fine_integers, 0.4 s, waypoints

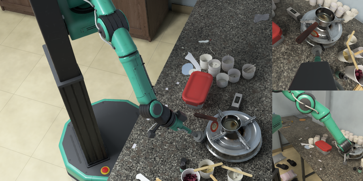R 283 -540 37, 60 -21 -77, -7 -97 21, 40. Camera -147 -1325 1402, 17 63 -76, 92 -37 -10
28312,-54040,3737,27597,3,9354,4000

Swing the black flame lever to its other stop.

28469,-54368,3746,27595,19,9360,4000
